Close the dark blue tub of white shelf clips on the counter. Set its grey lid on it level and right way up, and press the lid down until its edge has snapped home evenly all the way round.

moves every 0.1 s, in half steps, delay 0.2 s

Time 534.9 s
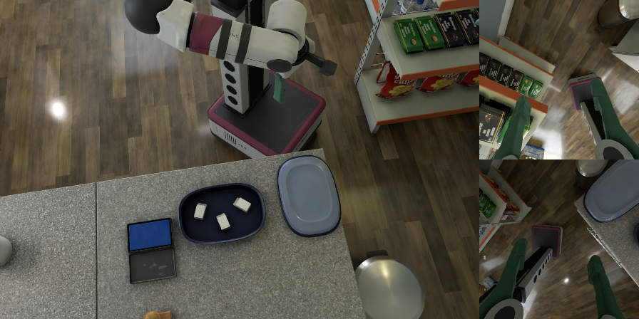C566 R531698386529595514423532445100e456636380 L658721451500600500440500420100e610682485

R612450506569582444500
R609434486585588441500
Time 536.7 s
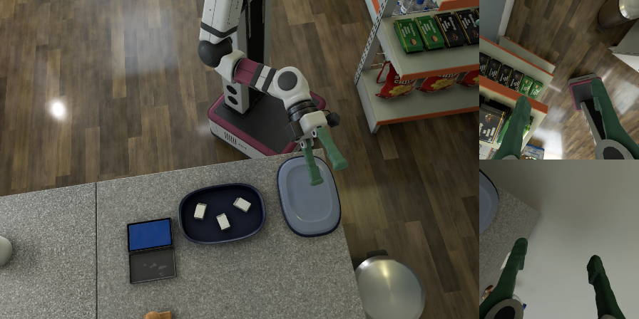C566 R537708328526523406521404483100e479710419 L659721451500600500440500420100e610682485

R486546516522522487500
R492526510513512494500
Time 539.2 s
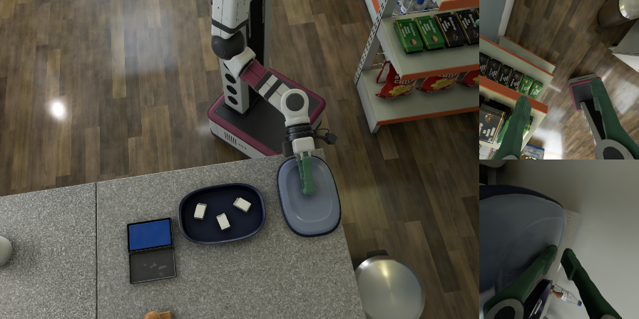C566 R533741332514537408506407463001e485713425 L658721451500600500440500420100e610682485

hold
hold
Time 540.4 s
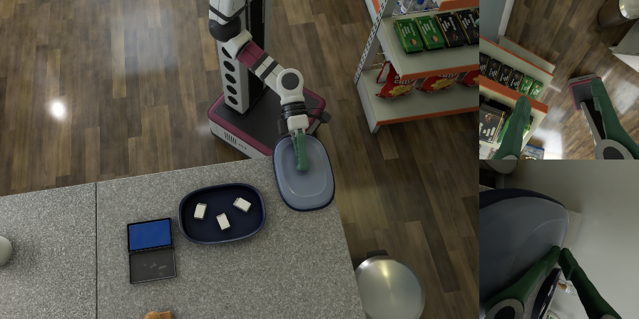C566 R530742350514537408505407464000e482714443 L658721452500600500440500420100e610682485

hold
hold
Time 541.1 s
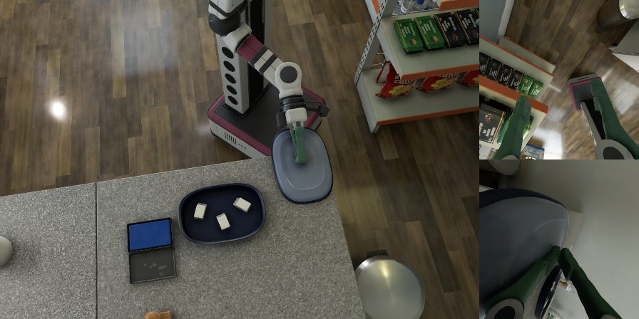C566 R529741353514536408505407464000e481714447 L659721451500600500440500420100e610682485

R443452554477490492524
R443464575480482491500
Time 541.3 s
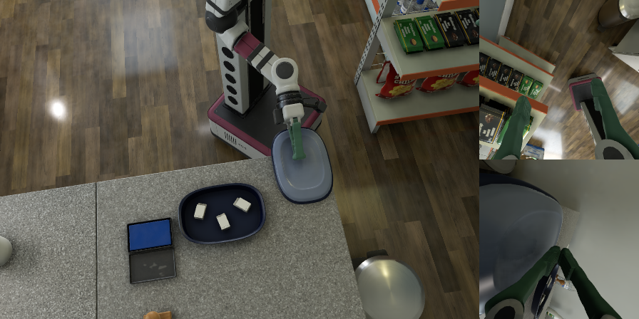C566 R525735355516531406504405469000e476712451 L659721451500600500440500420100e610682485

R453478589487474495540
R463498597497470501534
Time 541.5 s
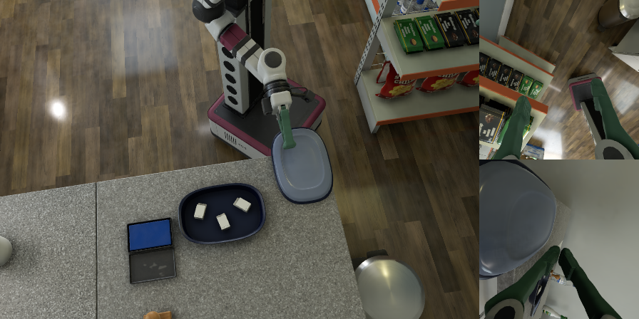C566 R519731363522523405502403477007e466707457 L659721452500600500440500420100e610682485

R471520594502468505529
R482546568502470507500
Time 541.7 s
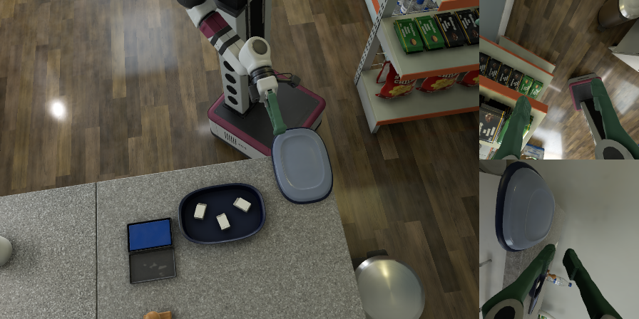C566 R514730374532522408505402479025e456700464 L658721452500600500440500420100e610682485

R490568539499474504500
R500570511496476499500
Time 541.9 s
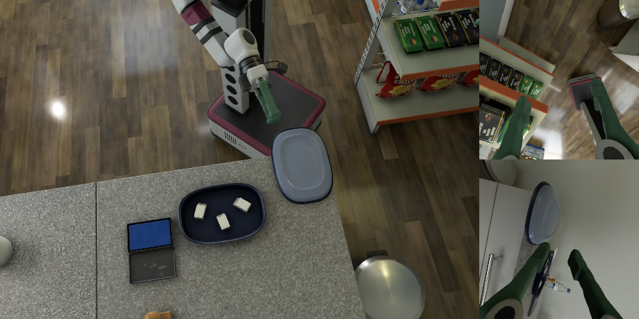C566 R512734382541523412510403479043e449694465 L658721452500600500440500420100e610682485

R508562494495480496500
R508536494497488497500
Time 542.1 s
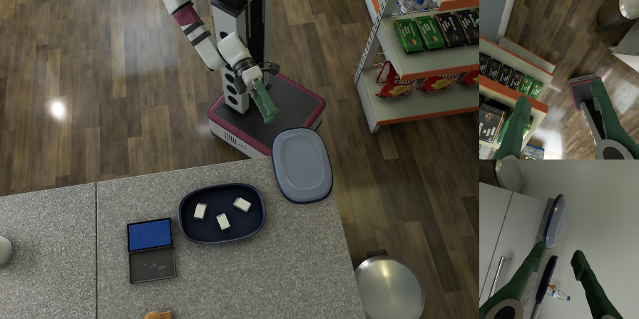C566 R513744384551520416511402483045e447694460 L658721452500600500440500420100e610682485

R504512499
hold
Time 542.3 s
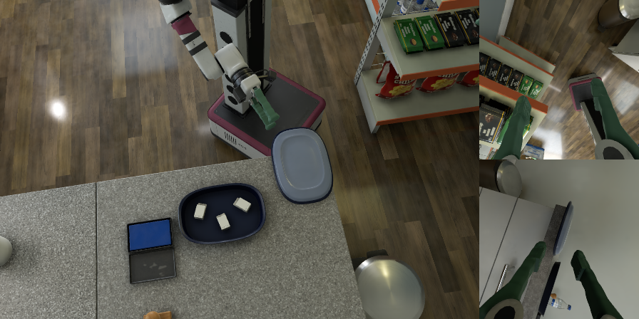C566 R513747383553519417510402484045e448696456 L658721451500600500440500420100e610682485

hold
R514500478
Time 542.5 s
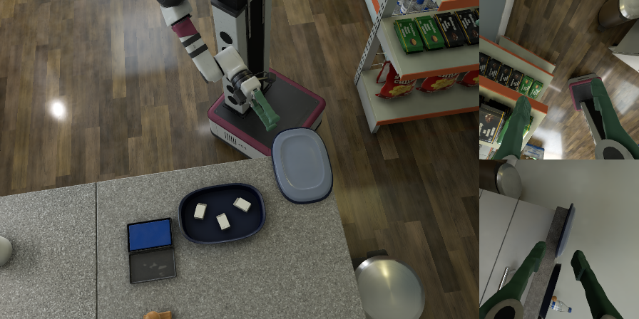C566 R513747383554519418510402484045e448696455 L659721452500600500440500420100e610682485

R529502455
R537504445
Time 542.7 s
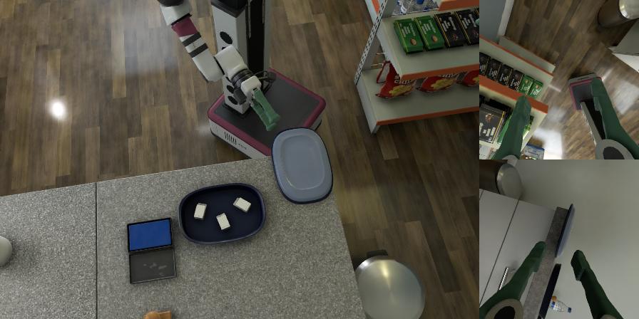C566 R515747382554519418510402484045e449697454 L658721452500600500440500420100e610682485

R538504448
R529502460500500500500
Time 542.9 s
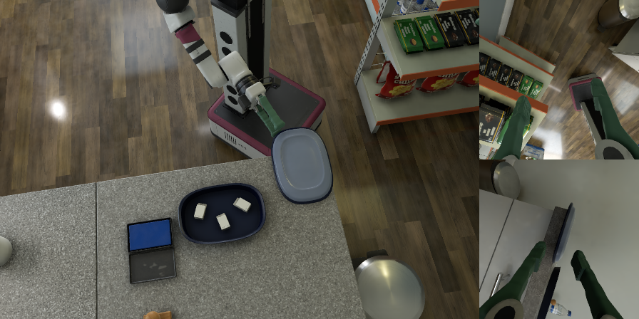C566 R519747375554519418510402484045e451700449 L658721451500600500440500420100e610682485

R520502473
R509500486
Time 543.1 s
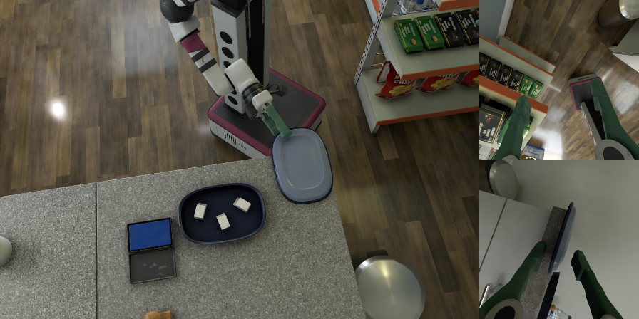C566 R523748370554519418510402484045e453702445 L659721451500600500440500420100e610682485

R501500496
hold
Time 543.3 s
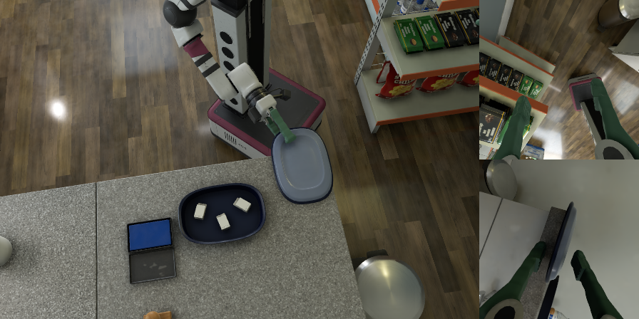C566 R524748369554519418510402484045e454703443 L659721452500600500440500420100e610682485

R500498500500500500460
R500498500500500500460
R500500500500500500460
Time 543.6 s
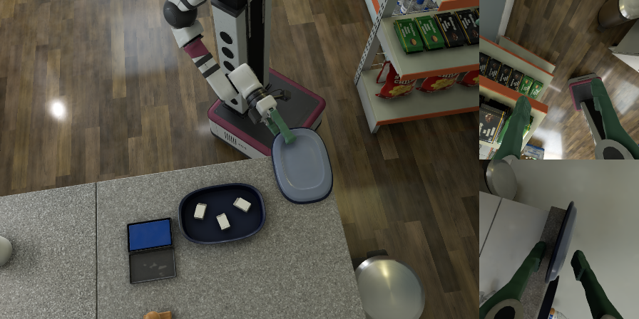C566 R523748369554519418510402484045e454703443 L658721452500600500440500420100e610682485

hold
R500500500500500500460
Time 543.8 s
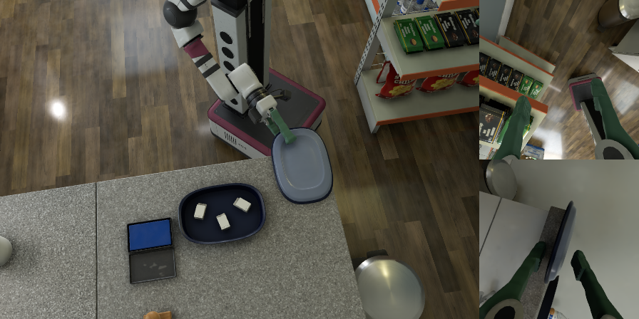C566 R524747369554519418510402484043e454703443 L659721451500600500440500420100e610682485

hold
hold
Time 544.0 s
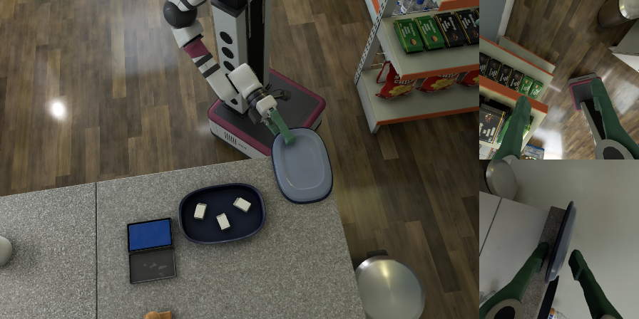C566 R523748369554519418510402484028e454703443 L659721452500600500440500420100e610682485

hold
hold
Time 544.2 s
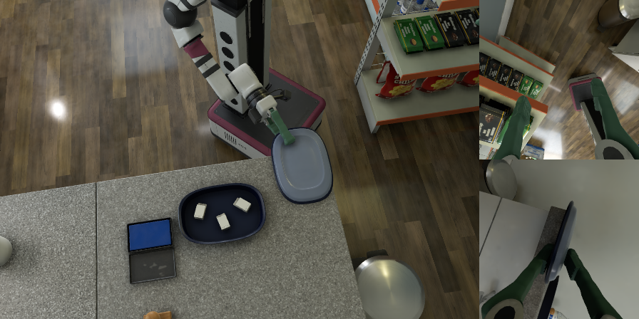C566 R523747369554519418510402484016e454703443 L659721452500600500440500420100e610682485

hold
hold
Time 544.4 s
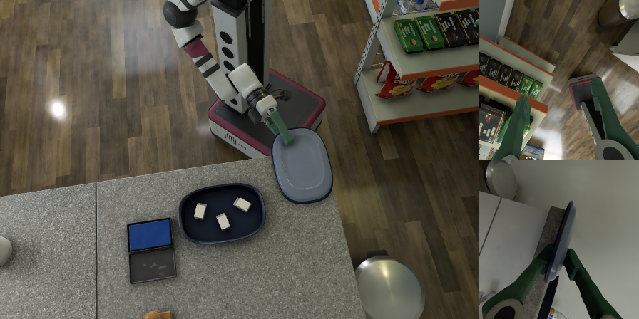C566 R524747369554519418510402484015e454703443 L659721452500600500440500420100e610682485

hold
R499474502
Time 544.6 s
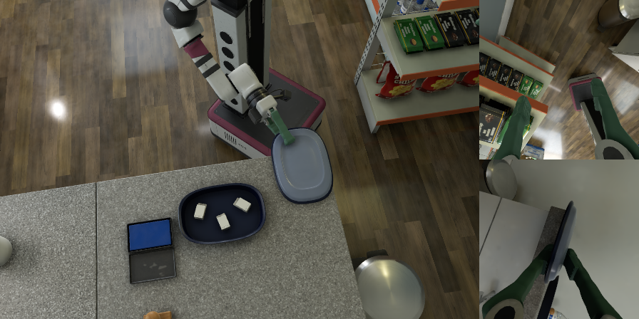C566 R524747369554519418511402484015e454703443 L659721452500600500440500420100e610682485

R500448500
R499426497500504500500
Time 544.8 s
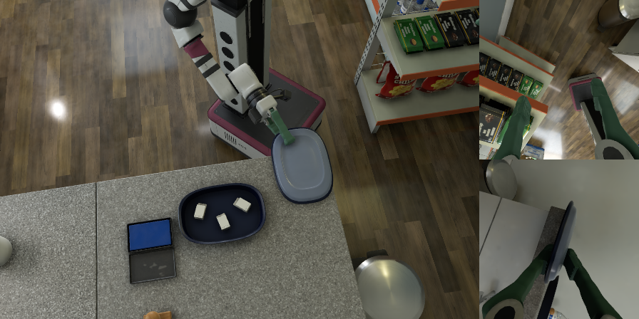C566 R524745369554519418511402484015e453702444 L659721451500600500440500420100e610682485

R496416492498510499500
R492438482496522499500
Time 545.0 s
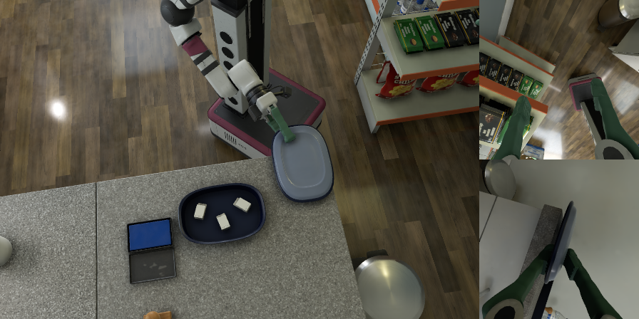C566 R523740368553520418511402483015e451700446 L659721451500600500440500420100e610682485

R487468472496534499500
R486488467498538499500
